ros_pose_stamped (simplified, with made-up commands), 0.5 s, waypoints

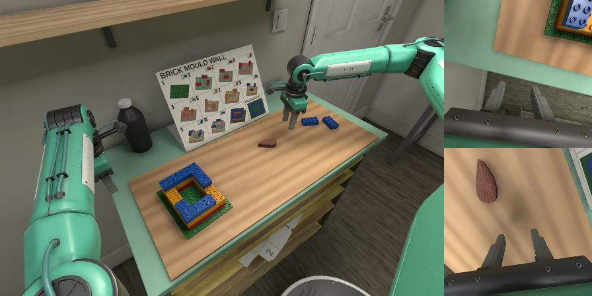R 562 -346 69, 0 1 -100, 81 -58 -1, 44. L 787 257 109, 0 0 -100, -98 18 0, 44. Camera 287 315 600, 50 -52 -70, -74 -67 -4
right_pose: {position: {x: 0.5625, y: -0.3458, z: 0.0695}, orientation: {x: -0.890, y: -0.457, z: -0.003, w: 0.005}}
right_gripper: {position: 0.0443}
left_pose: {position: {x: 0.7869, y: 0.2570, z: 0.1094}, orientation: {x: -0.642, y: 0.767, z: 0.000, w: 0.000}}
left_gripper: {position: 0.0443}

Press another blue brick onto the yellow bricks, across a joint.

right_pose: {position: {x: 0.5318, y: -0.4589, z: 0.0577}, orientation: {x: -0.917, y: -0.399, z: -0.001, w: 0.002}}
left_pose: {position: {x: 0.7866, y: 0.2568, z: 0.1097}, orientation: {x: -0.642, y: 0.767, z: 0.000, w: 0.000}}
